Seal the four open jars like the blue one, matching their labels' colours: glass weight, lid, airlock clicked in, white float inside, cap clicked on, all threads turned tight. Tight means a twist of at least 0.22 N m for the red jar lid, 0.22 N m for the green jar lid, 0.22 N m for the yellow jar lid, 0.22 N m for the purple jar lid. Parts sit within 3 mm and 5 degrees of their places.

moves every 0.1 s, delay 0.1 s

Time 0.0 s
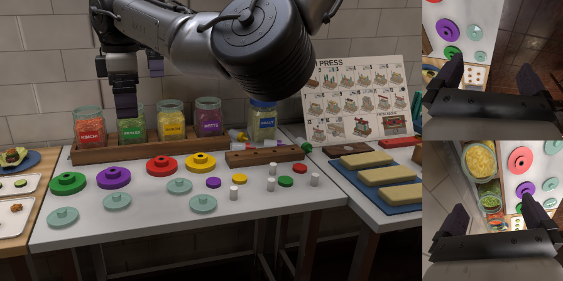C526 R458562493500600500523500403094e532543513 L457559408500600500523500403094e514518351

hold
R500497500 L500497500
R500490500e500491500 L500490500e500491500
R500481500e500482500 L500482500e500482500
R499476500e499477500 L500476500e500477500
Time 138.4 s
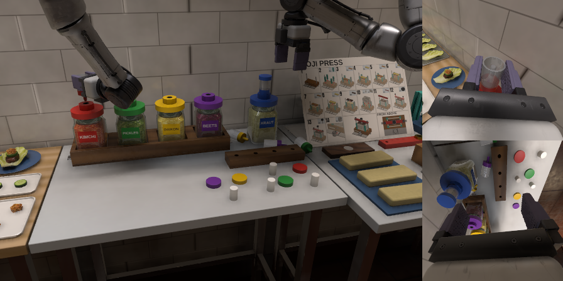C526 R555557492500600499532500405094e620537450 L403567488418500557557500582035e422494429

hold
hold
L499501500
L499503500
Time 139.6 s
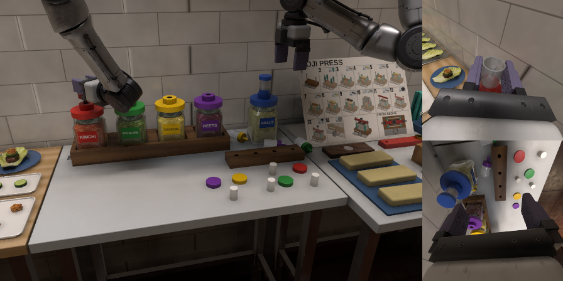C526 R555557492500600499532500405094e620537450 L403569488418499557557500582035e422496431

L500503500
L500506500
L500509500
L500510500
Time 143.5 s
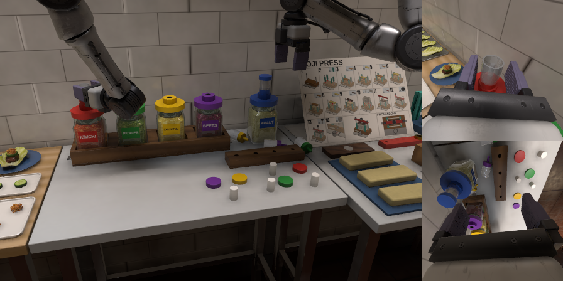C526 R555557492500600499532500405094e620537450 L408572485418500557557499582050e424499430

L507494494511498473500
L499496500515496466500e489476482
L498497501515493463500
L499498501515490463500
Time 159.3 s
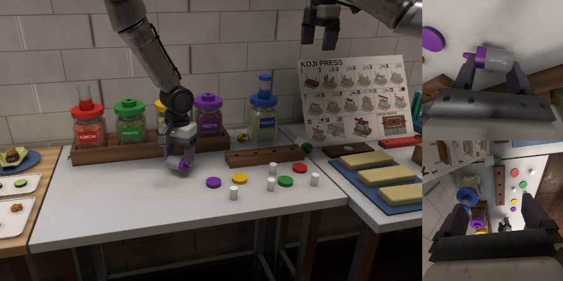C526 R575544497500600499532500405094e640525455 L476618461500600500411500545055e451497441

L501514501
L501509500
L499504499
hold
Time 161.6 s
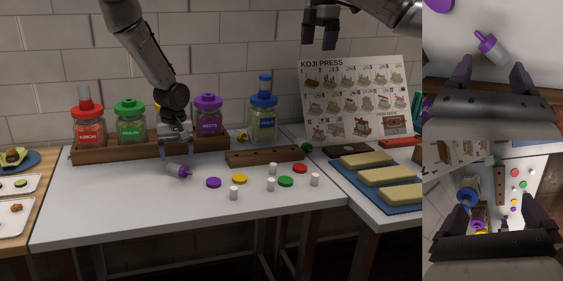C526 R575544497500600499532500405094e640525455 L474615460505600498405504469067e450496432

L497502499496461499500
L498502500497461499500
L498503499497462499500
L498503498497469499500
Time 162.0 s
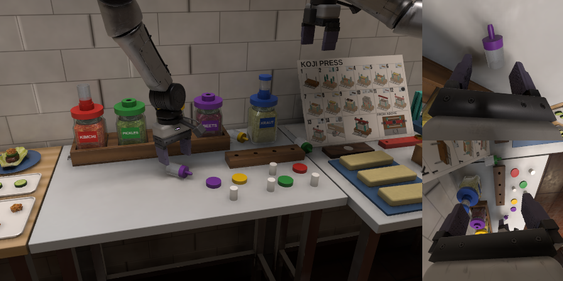C526 R575544497500600499532499405094e640525455 L473616459508600496437502422067e452498428

L499502500497478500500
L500501500498489500500
L501501500500496500500
hold
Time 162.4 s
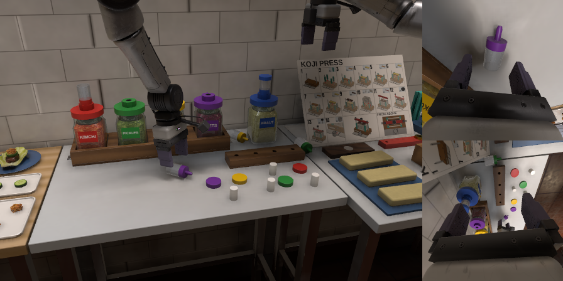C526 R575544497500600499532500405094e640525455 L473617459509599495455500411067e453499426

L500500500
L500501500500501500483
L500508500e502504507
L500517499
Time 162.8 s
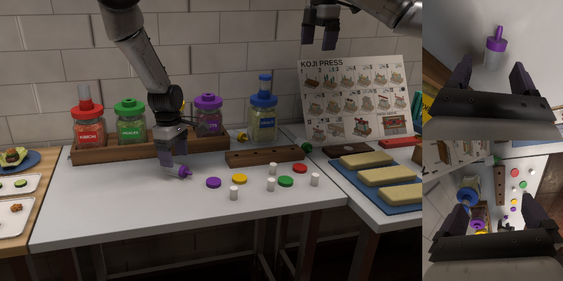C526 R575545497500600499532500405094e640525455 L473618459509600495455500411066e453500427

L499521499
L499520498
L499516499
L500511500
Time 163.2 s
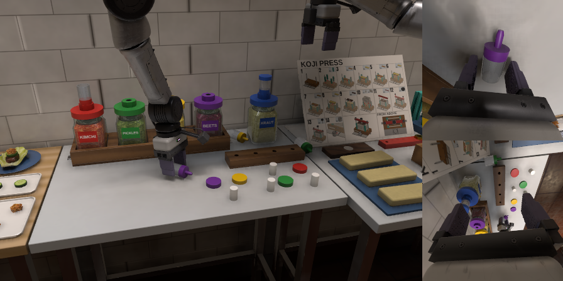C526 R575544497500600499532500405094e640525455 L472627459509600496455500411050e458505431

L500506500
hold
hold
hold
L500499500500500500475
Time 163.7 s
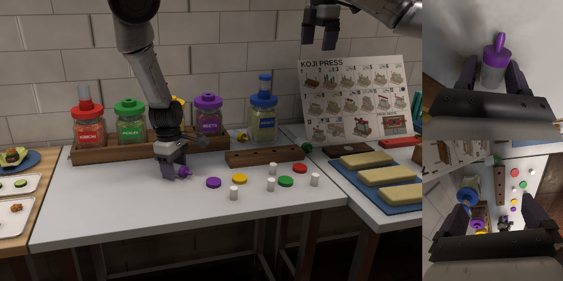C526 R575544497500600499532500405094e640525455 L472628459509600496455500411050e459506432

hold
hold
hold
hold
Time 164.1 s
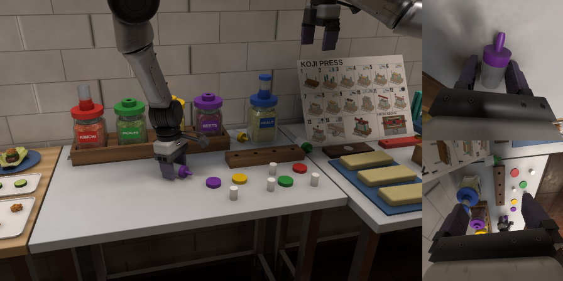C526 R575544497500600499532500405094e640525455 L472628459509600496455500411042e459506431

hold
hold
hold
L500496500
L500489500
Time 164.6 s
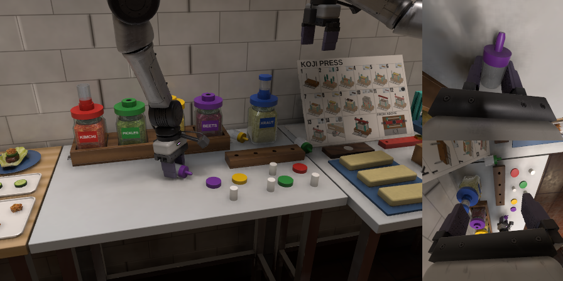C526 R575544497500600499532500405094e640525455 L472628459509600496455500411035e458506431

L500478501502500503500
L501467505507502507500
L503460509511503511500
L505455517516505515500
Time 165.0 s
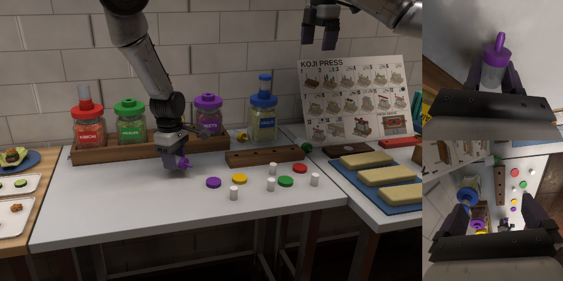C526 R575544497500600499532500405094e640525455 L473617460502600502453502412035e453499421

L507452525519506519500e502490463
L509451531521506524500e508498470
L511449537524506528500
L514448543526507530500
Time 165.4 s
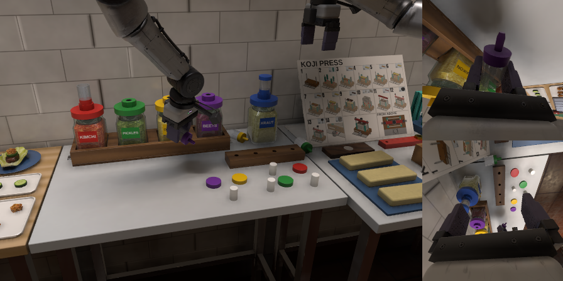C526 R575544497500600499532499405094e640525455 L476597470474592529444510418035e455497409

L517449546526506532500
L520453547525505533500e524529510
L522456549523505532500e525531520
L523461551521504530500e528533528
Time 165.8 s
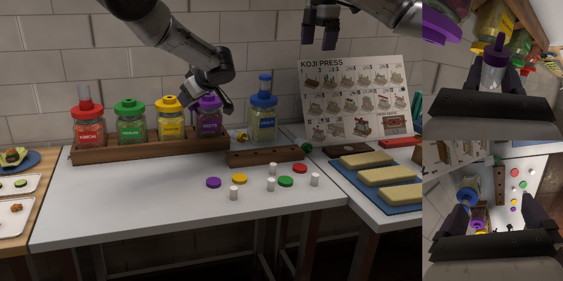C526 R575545497500600499532499405094e640525455 L483576489444556561432510428035e464507412

L525468553519502528500e532534535
L523485545515501523500e531530535
L516503531510501516500
L508511514505501509500
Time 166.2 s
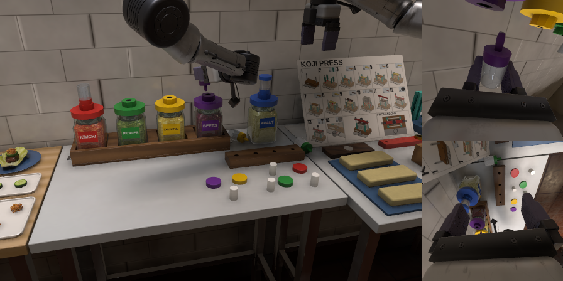C526 R575544497500600500532500405094e640525455 L492566509432516572428502431035e476519425

L503507505502500504500
hold
hold
hold
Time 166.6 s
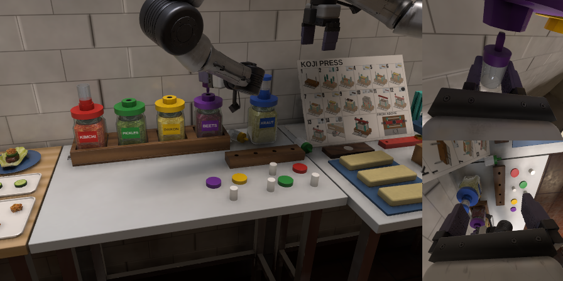C526 R575544497500600499532500405094e640525455 L493568512431510572428500431035e479521427

L500500500
hold
L500502500
L501504500
L501506500
L501506500
